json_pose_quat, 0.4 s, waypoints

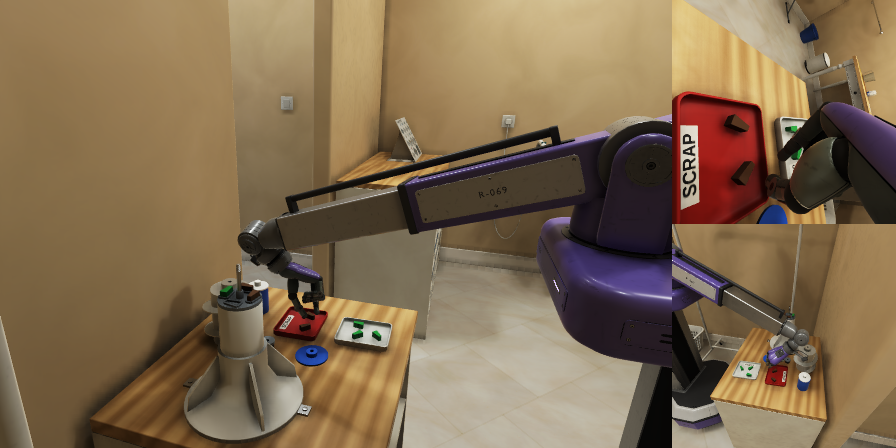R 623 -150 57, -29 29 -91, -71 -70 0, 4, tips 15 32 122, 15 65 123, 6 36 87, -9 31 79, -18 32 70. Camera 304 723 584, 27 -91 -30, -96 -29 2
{"arm": {"position": [0.623, -0.150, 0.057], "rotation": [0.082, -0.901, 0.378, 0.193], "gripper": 0.004, "thumb": [0.015, 0.032, 0.122], "index": [0.015, 0.065, 0.123], "middle": [0.006, 0.036, 0.087], "ring": [-0.009, 0.031, 0.079], "little": [-0.018, 0.032, 0.070]}}

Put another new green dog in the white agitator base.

{"arm": {"position": [0.470, -0.166, 0.066], "rotation": [0.009, -0.925, 0.378, 0.021], "gripper": 0.000, "thumb": [0.015, 0.033, 0.122], "index": [0.015, 0.063, 0.122], "middle": [0.005, 0.036, 0.087], "ring": [-0.009, 0.031, 0.078], "little": [-0.018, 0.032, 0.071]}}
